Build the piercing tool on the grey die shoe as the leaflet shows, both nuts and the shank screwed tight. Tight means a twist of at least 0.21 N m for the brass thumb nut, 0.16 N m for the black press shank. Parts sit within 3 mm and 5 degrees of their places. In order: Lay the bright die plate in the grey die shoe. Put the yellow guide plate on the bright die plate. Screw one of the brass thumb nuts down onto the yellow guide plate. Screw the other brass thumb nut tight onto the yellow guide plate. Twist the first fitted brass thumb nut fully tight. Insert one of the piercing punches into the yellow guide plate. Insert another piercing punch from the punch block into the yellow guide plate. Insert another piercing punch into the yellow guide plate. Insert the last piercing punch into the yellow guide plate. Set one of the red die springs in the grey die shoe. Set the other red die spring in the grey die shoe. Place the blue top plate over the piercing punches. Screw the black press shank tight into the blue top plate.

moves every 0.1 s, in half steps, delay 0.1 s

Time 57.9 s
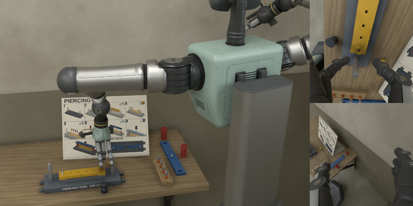C524 R607617735437561547550486585126t500425645i523574647m500574647r477574647e703588641 L447739658494600505461493592049t500534645i523399630m500467647r477399630e433631595

L524474597511430498500e506494585
L523520605504426492500e517520611
L521562589498424487500e524544604
L515584562496426486500e530552591
L510584539494434487500
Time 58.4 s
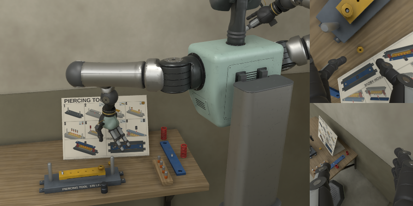C524 R607617735437561547550486585126t500425645i523574647m500574647r477574647e703587642 L452742683495600505413493548061t500540645i523399630m500461647r477398630e436632615

L506572527493446490500
L504558514497466495500
L503546505499484498500
L500524500
hold
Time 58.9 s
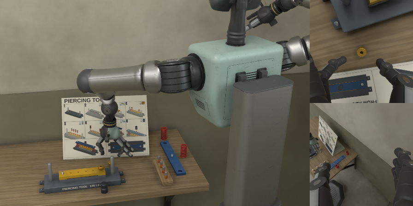C524 R608617735437561547550486585126t500425645i523574647m500574647r477574647e703588641 L454759688500600499401500515061t500540645i523399630m500461647r477398630e443644628

hold
hold
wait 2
L500514500t500496500i500499499m500504500r500499499
L500532500t500495500m500505500
L502542499
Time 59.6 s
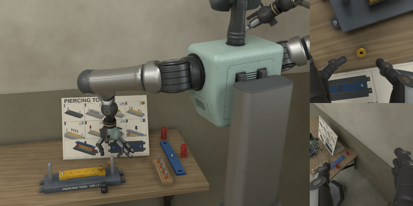C524 R608617735437561547550486585126t500425645i523574647m500574647r477574647e703588641 L454760688500600500401500515060t500540645i523399630m500462647r477398630e443646628

L502542499502500499500t500495500m500505500
L499532498t500495500m500505500
L499524496t500494500m500505500
L501510497t500494500m500506500
Lt500494500m500506500
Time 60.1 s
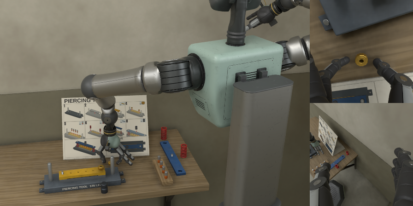C524 R608617735437561547550486585126t500425645i523574647m500574647r477574647e703588641 L454770688500600500401500515046t500533645i523399631m500469647r477399631e446651630

Lt500494500m500506500
Lt500494500m500506500
Lt500494500m500506500
Lt500494500m500506500
Lt500494500m500506500
